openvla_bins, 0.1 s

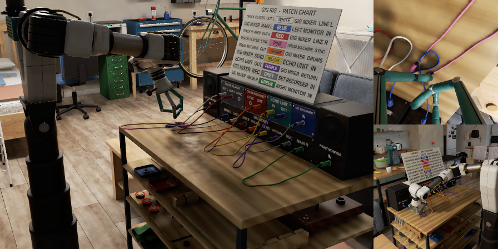R -45 -9 1841, 34 91 25, -27 -17 95, 34, tips 0 -14 168, -35 -20 126, -13 7 167. Base. Camera 569, -2 -95 -31

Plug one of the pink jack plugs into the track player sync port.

128 131 129 128 129 128 52 128 128 128 128 128 127 128 128 128 128 128 128
